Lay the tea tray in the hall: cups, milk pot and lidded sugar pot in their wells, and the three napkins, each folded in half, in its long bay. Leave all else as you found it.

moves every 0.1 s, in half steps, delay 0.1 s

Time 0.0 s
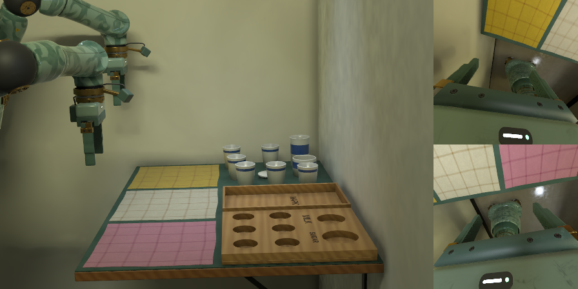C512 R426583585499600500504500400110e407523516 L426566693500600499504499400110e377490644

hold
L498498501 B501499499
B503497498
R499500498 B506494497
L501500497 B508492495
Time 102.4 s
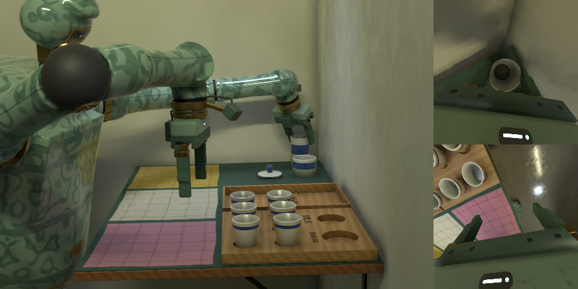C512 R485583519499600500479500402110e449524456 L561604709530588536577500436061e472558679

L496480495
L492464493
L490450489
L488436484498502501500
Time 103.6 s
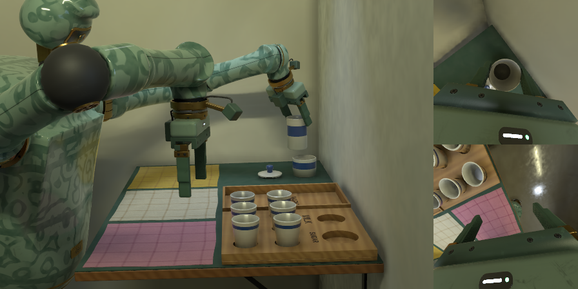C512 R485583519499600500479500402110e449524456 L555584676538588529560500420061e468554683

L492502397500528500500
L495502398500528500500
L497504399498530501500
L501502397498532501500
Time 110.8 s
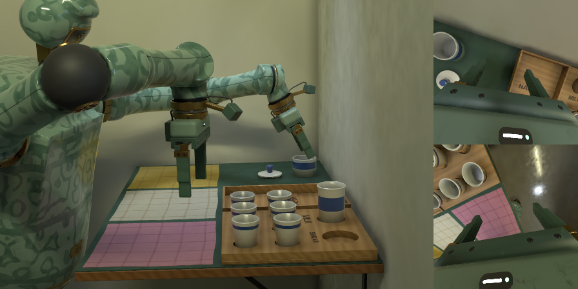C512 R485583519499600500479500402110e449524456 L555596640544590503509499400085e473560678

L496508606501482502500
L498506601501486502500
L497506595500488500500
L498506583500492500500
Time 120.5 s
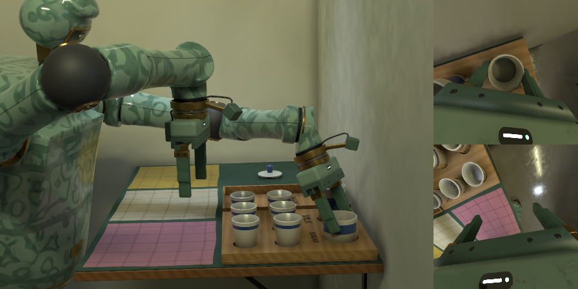C512 R485583519499600500479500402110e449524456 L557611536536591478448500414067e495567606

L498502501
hold
L498500501
hold
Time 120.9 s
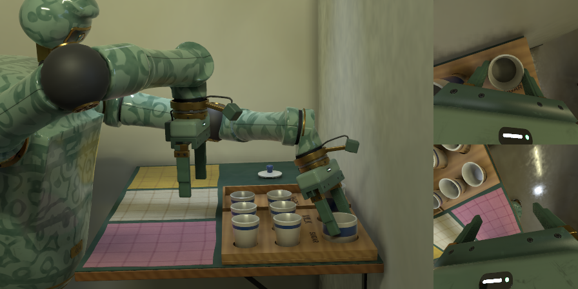C512 R485583519499600500479500402110e449524456 L557612536536591478448500414067e495567606

L500500500
hold
hold
hold
L497498499500500500515
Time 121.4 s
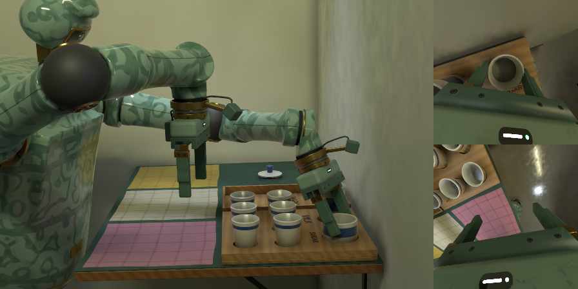C512 R485583519499600500479500402110e449524456 L557612536536591478448500414067e495567606

hold
hold
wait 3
L497490504
L496478506
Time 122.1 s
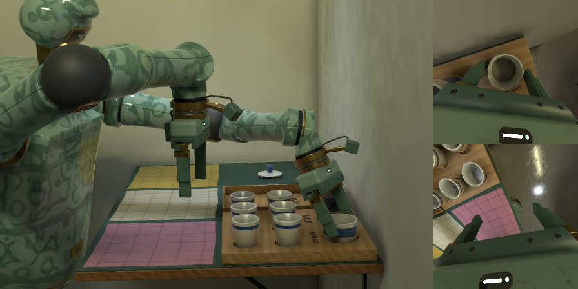C512 R485583519499600500479500402110e449524456 L557612535536591478448500414082e495567606

L490460507e507476514
L485444510
L482428513500498500500
L479422521500496500495
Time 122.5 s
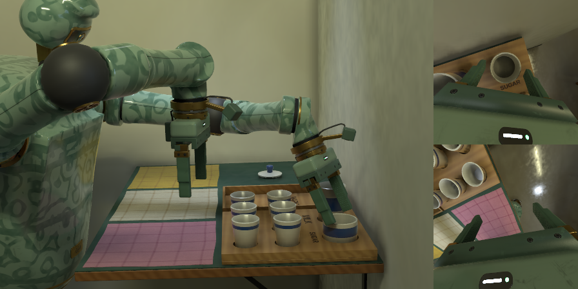C512 R485583519499600500479500402110e449523456 L556604537536590478448500414082e496563609

L482432549501494502500
L484452577501490502495
L490476594501486502500
L494492601500484504495
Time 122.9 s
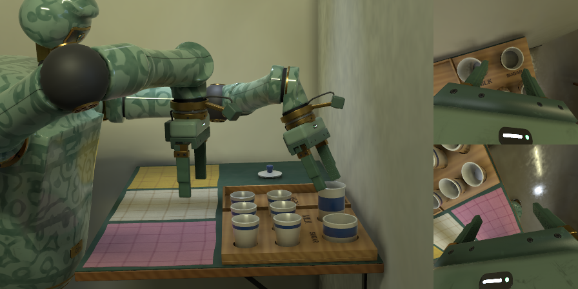C512 R485583519499600500479500402110e449524456 L552590547537591480452500412072e497557619

L495502603500482504500
L496504605502482504495
L495504607502480504500
L494504605500480504495
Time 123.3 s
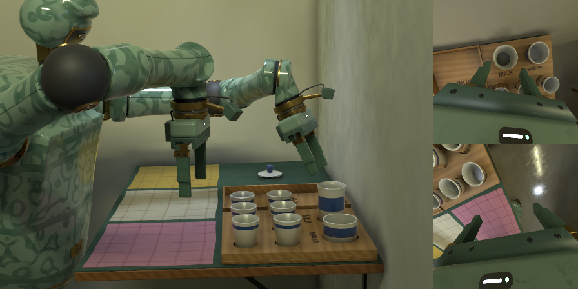C512 R485583519499600500479500402110e449524456 L551590569538591485464499407062e496557638

L490508603500478504500
L486512603502478504495
L481514603503478505500
L480516599501478506495
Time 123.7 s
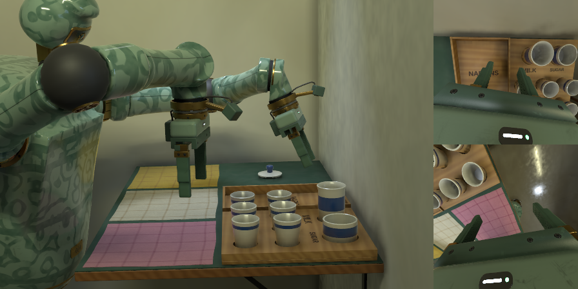C512 R485583519499600500479500402110e449524456 L549591591538592491479499402052e490557655

L478518600500476504500
L478518600502476504497
L477516598502478504500
L477516598500480504500
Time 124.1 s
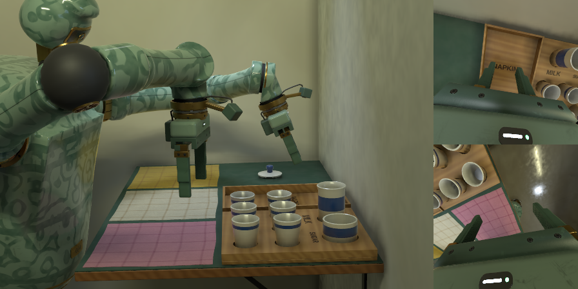C512 R485583519499600500479500402110e449524456 L543595615536593498498499400044e478558673

L477516598500480504500
L478516600502480504500
L479518597502480504500
L479516597501482502500
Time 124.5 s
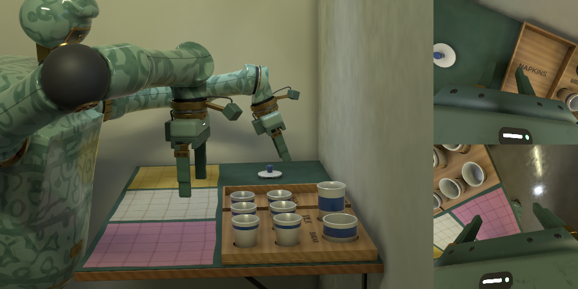C512 R485583519499600500479500402110e449524456 L539599634534594503512499401044e469558682

L477516598501484502500
L476516596499484503500
L477516594499486503500
L481514588501490502500
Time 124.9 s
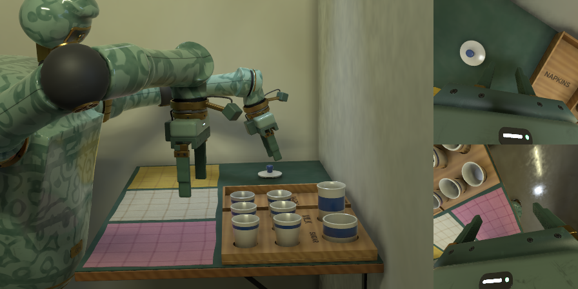C512 R485583519499600500479500402110e449524456 L534603658531595507526499403044e453556692

L483512575501494502500
L485510561
L488506544
L492504529
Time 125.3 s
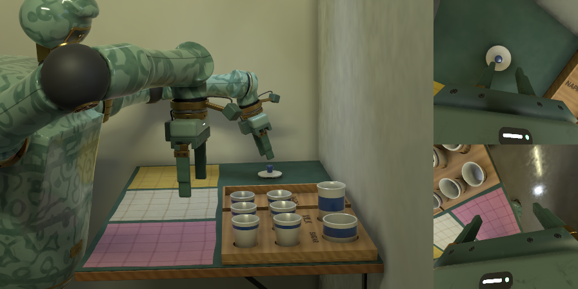C512 R485583519499600500479500402110e449524456 L530606673530595509529500404044e446554695

hold
hold
L500498500
hold
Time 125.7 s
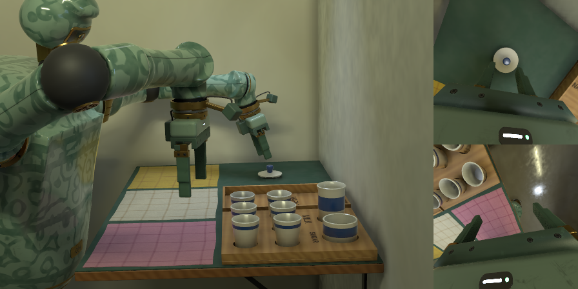C512 R485583519499600500479500402110e449524456 L530606676530595509529500404044e445554696

L500500500500498500496
L500504500
L503512501
L507522501
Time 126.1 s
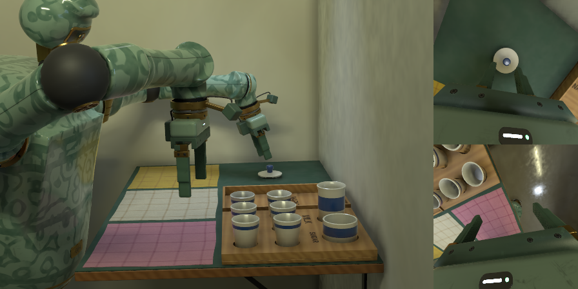C512 R485583519499600500479500402110e449523456 L530607676530595509530500405040e446555695

L512528501
L514532502
L513532503
L510524502
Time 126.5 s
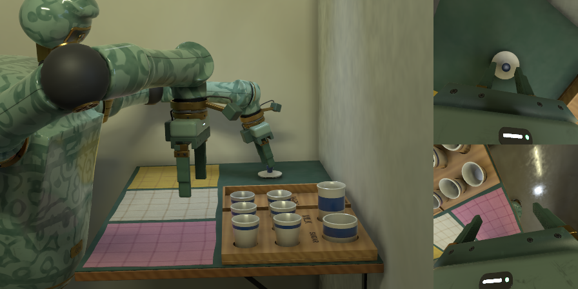C512 R485583519499600500479500402110e449523456 L533613676529595509530500405040e448556695

L505514502
hold
L500500500
L499498498500500500497
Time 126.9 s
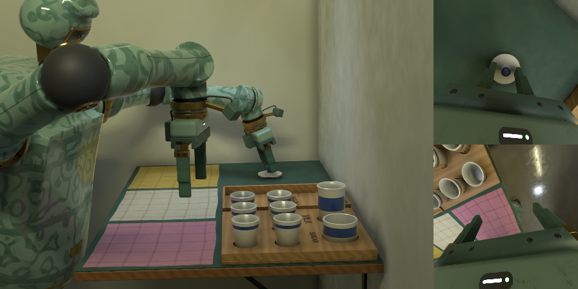C512 R485583519499600500479500402110e449523456 L534616677530595509530500405040e449557694

hold
L498498501500500500497
hold
L498500501500500500497
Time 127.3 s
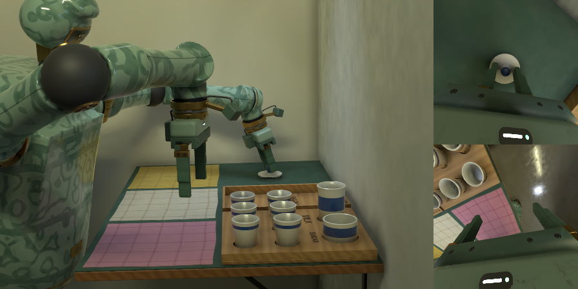C512 R485583519499600500479500402110e449523456 L534616677529595509530500405034e449557694

hold
L500498500500500500497
L500498500
L500498500500500500497
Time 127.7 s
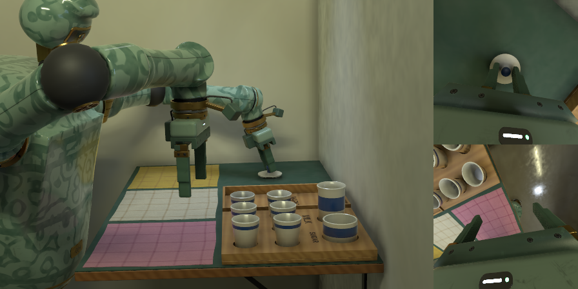C512 R485583519499600500479500402110e449524456 L534616677529595509530500405028e449557694

hold
L499498498500500500497
hold
L498500501502500499497
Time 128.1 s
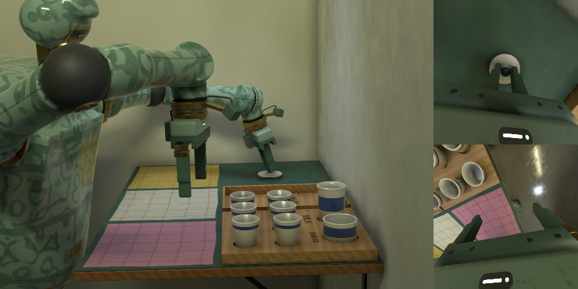C512 R485583519499600500479500402110e449523456 L534616677529595509530500405022e449557694

L498500501
L498500501500500500497
hold
L498500501500500500497
L498500501500500500497
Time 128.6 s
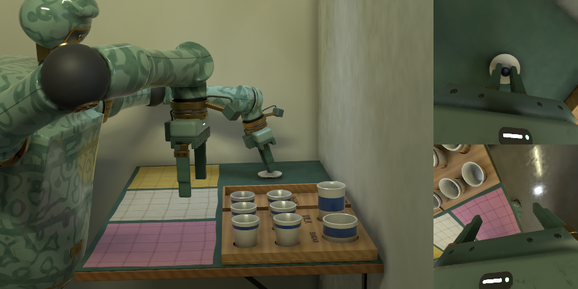C512 R485583519499600500479500402110e449524456 L534616677530595510530501405019e449557694

L498500501500500500497
L498500501500500500497
L500500500500500500497
L500498500500500500497
L500492500500500500497
L498480501500500500497
L497462499500500500497
L499450494500500500497
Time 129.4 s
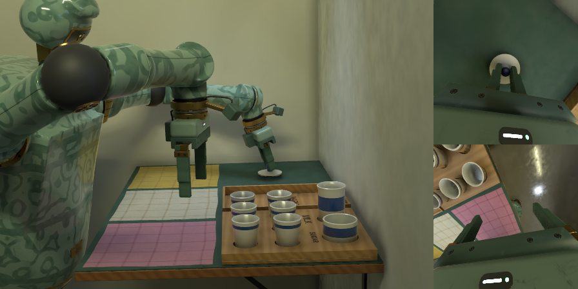C512 R485583519499600500479500402110e449524456 L534615677529595510530501405019e449557694

L505442478500504500497
L510440457500506500497
L512452434500510500497
L516468414500512500497e543498479
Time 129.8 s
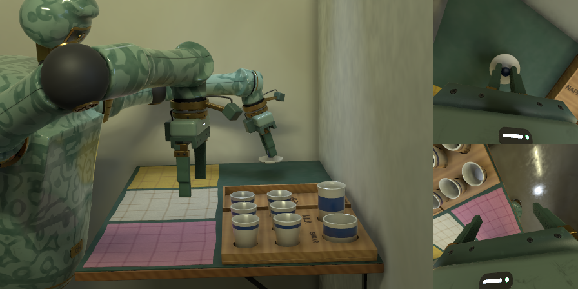C512 R485583519499600500479500402110e449523456 L535603672530595509528501404019e451556693

L519478406500514500497
L520480404500514500497
L518484404500516500497
L517484403500516500497
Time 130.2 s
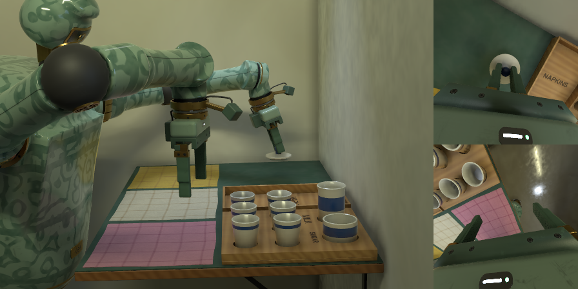C512 R485583519499600500479500402110e449524456 L539597650530595506517501401019e465556685

L517484403500518500500
L520484404499518498497
L520484404497520499500
L518484404500520500497
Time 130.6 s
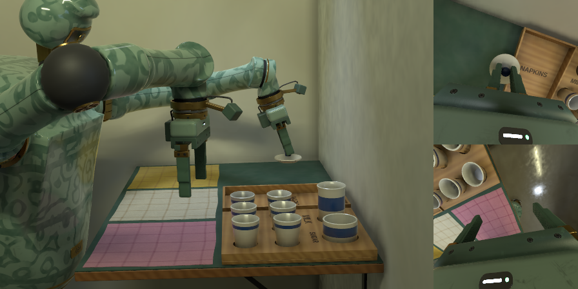C512 R485583519499600500479500402110e449524456 L543594631531595502505501400019e474556678

L518484404500520500497
L517484403499520498500
L517484403499520498497
L515484404500520500497
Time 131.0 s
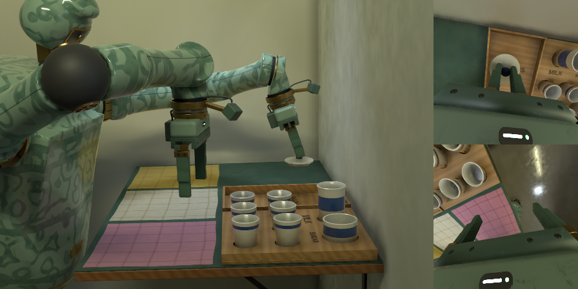C512 R485583519499600500479500402110e449524456 L547591610531595497490500401019e485556665

L515486404500520500497
L515486404499520498500
L514488402499520498497
L512490403499518498497
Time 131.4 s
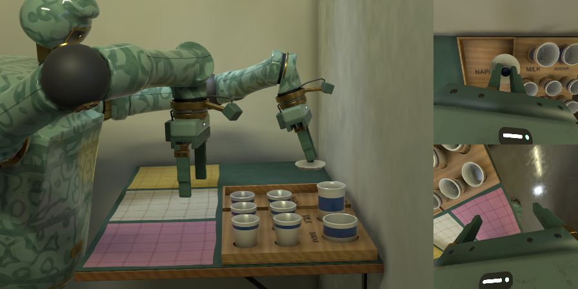C512 R485583519499600500479500402110e449524456 L551589589529595493475500403019e493554648

L510494402499518498497
L508496403499518498497
L508496403499516498497
L507496401499514498497
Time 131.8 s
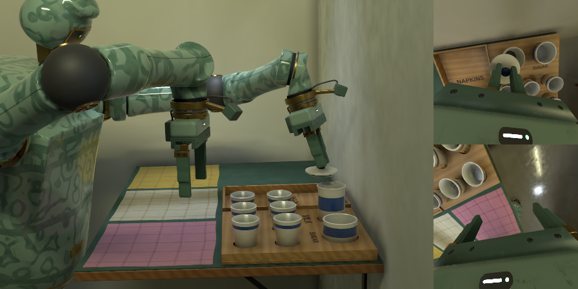C512 R485583519499600500479500402110e449524456 L554588565528595488460500408019e497553625

L510496402499514498497
L509498404499512498497
L508512416499510498497
L506526430499508498497
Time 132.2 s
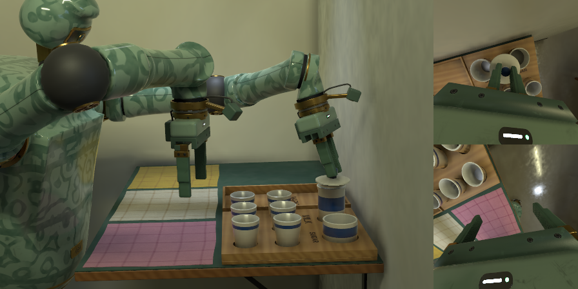C512 R485583519499600500479500402110e449524456 L556588544527595485451500413019e495551603

L504540458499504498497
L501548484497502499497
L502540499
L502522504500500500500
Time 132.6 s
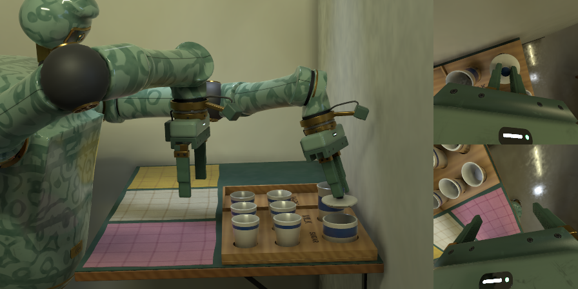C512 R485583519499600500479500402110e449524456 L557597536527595484448500414019e494555598

L499508503
hold
hold
hold
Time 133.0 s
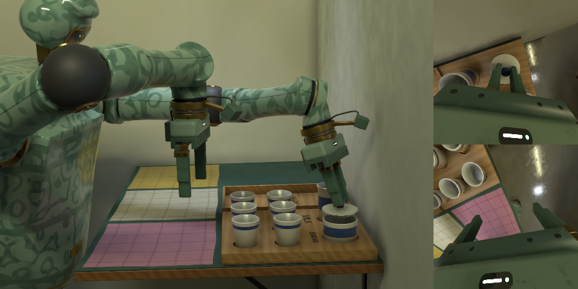C512 R485583519499600500479500402110e449524456 L557599536526595484449500414019e494556597

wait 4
L498500501
L498504501
L497506499
L497506499
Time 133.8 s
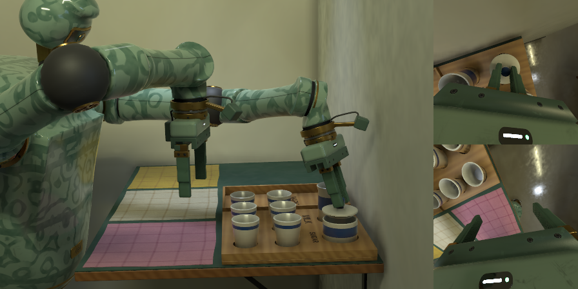C512 R485583519499600500479500402110e449524456 L557600536526595484449500414019e494557598

L497508499
L498508501
L498506501
L498504501
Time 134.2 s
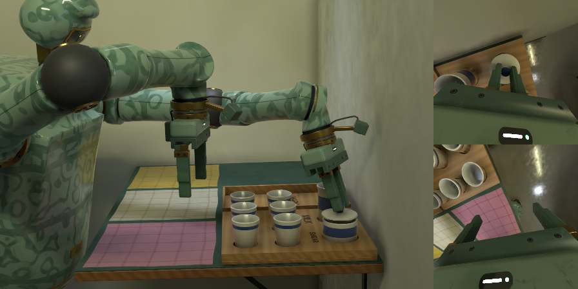C512 R485583519499600500479500402110e449524456 L557602536526595484449500414019e494558598

L498502501
L498502501
hold
L500502500
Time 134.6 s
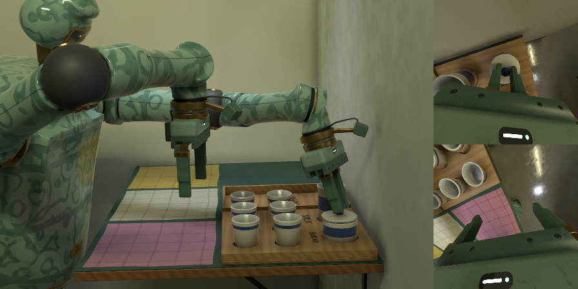C512 R485583519499600500479500402110e449524456 L557603536526595484449500414019e494558598

hold
L498500501
hold
hold
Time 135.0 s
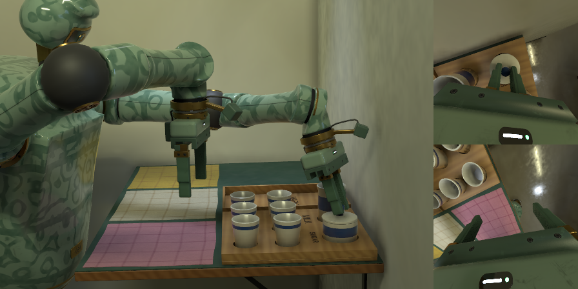C512 R485583519499600500479500402110e449524456 L557603536526595484449500414019e494558598

hold
L498498501500500500523
hold
hold
hold
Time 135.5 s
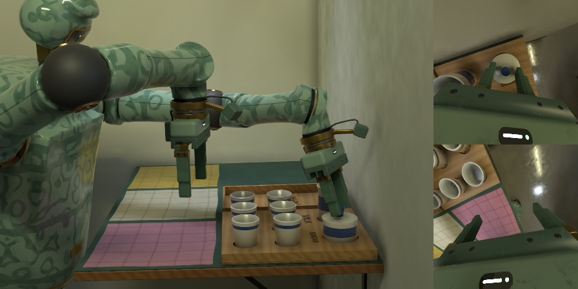C512 R485583519499600500479500402110e449524456 L557603536526595484449500414042e494558598

L498494501
L495486503500498500500
L489474505500496500500
L483460511500496500500
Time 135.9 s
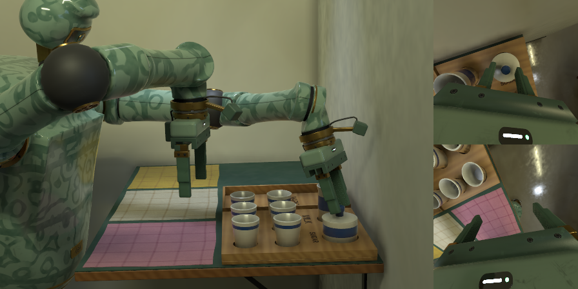C512 R485583519499600500479500402110e449524456 L556602537527595484450500414042e494558599

L474452519501494502520
L463454529502490504500e511476546
L455462535502490504500
L450470540502490504500
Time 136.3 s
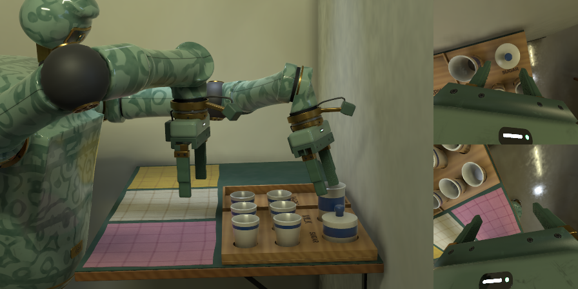C512 R485583519499600500479500402110e449524456 L549591542527596487455500411062e497553609

L450474540502490504500
L454478538502492504500
L461484530501494502500
L472488520501496502500
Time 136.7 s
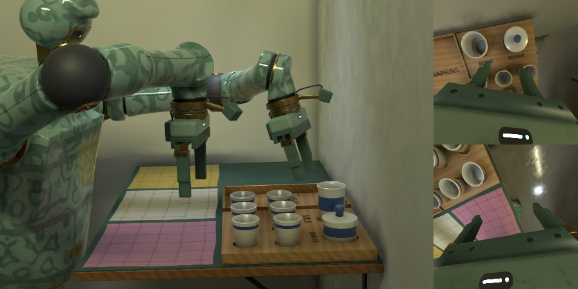C512 R485583519499600500479500402110e449524456 L539586550526596489461500408062e497550621

L484494512
hold
hold
hold
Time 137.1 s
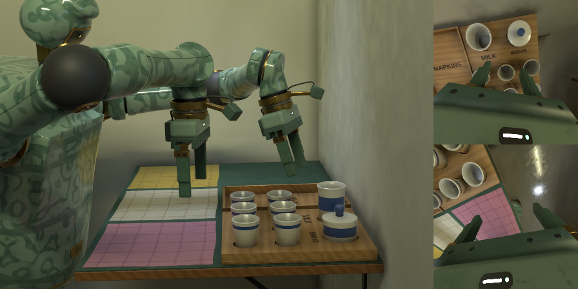C512 R485583519499600500479500402110e449524456 L537586551526596489461500408062e497550622

B498499503
B493496514
B485492528
B478488542
